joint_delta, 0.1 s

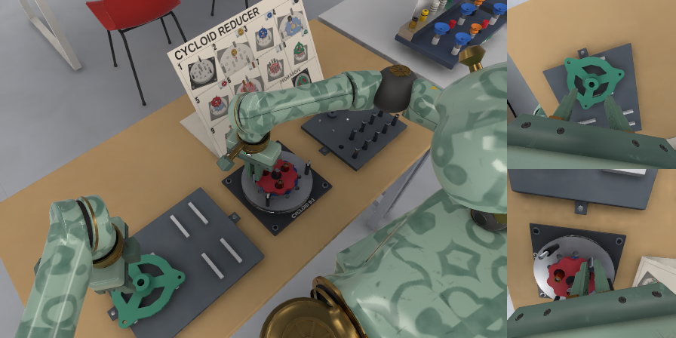R joints 93 -7 -86 74 119 -113 -6, 466 104 64, 0 0 -100, 84 55 0, 11. L joints 103 93 -88 125 -126 115 66, 357 430 116, 1 0 -100, 96 -29 1, 50. Torso joints 272. Base. Camera 66 308 754, 50 -25 -83, -48 -88 -2

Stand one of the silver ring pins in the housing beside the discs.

R501499500498501499499515 B500500500
